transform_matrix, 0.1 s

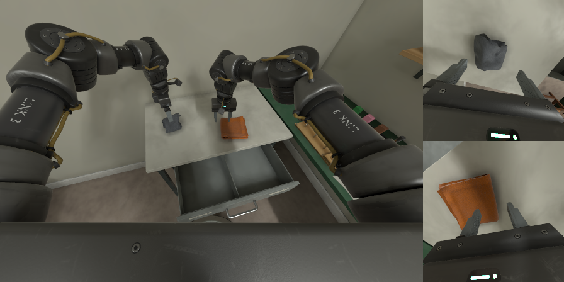R 635 -56 887, 0 0 -100, -3 100 0, 58. L 658 220 919, 0 0 -100, -94 -35 0, 110. Base. Head 0 55. Camera 122 0 1422, 57 0 -82, 0 -100 0
right matrix: -0.999 -0.032 0.003 0.635 -0.032 0.999 0.003 -0.056 -0.003 0.003 -1.000 0.887; gripper: 0.058
left matrix: 0.352 -0.936 0.002 0.658 -0.936 -0.352 -0.002 0.220 0.003 -0.001 -1.000 0.919; gripper: 0.110
base: 0.000 0.000 0.000
head: 0.001 0.959

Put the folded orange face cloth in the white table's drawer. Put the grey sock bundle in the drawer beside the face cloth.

right matrix: -0.999 -0.033 0.003 0.636 -0.033 0.999 0.003 -0.057 -0.003 0.003 -1.000 0.869
left matrix: 0.352 -0.936 0.002 0.663 -0.936 -0.352 -0.002 0.221 0.002 -0.001 -1.000 0.887
base: 0.000 0.000 -0.001
